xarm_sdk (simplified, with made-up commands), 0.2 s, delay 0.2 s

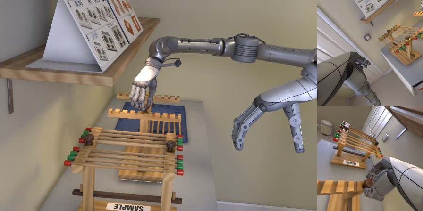R 830 -202 310, 0 0 -100, 50 87 0, 30, tips 15 28 134, 25 74 136, 7 74 135, -11 75 132. L 520 431 461, 0 0 -100, -100 0 0, 104, tips 9 10 133, 25 -112 135, 6 -113 135, -11 -113 131. Base. Camera 716 1145 755, 4 -95 -31, -100 -7 6
right.set_servo_cartesian([829.7, -201.5, 310.1, -179.8, 0.1, 150.3])
right.set_gripper_position(250)
right.move_thumb(14.8, 27.6, 133.7)
right.move_index(25.3, 74.3, 135.7)
right.move_middle(6.9, 74.2, 135.5)
right.move_ring(-11.2, 75.0, 131.6)
left.set_servo_cartesian([519.9, 430.5, 460.5, 179.9, -0.1, -90.0])
left.set_gripper_position(850)
left.move_thumb(8.8, 9.9, 133.1)
left.move_index(24.9, -112.5, 134.8)
left.move_middle(6.5, -112.6, 135.3)
left.move_ring(-11.4, -113.3, 131.3)
base.move(0.0, 0.0, 0.0)

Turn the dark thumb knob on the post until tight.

right.set_servo_cartesian([828.6, -201.1, 310.2, -179.6, 0.1, 155.8])
right.move_thumb(15.3, 27.4, 133.8)
right.move_index(25.3, 73.7, 135.6)
left.set_servo_cartesian([519.1, 430.9, 460.7, 179.9, -0.1, -90.0])
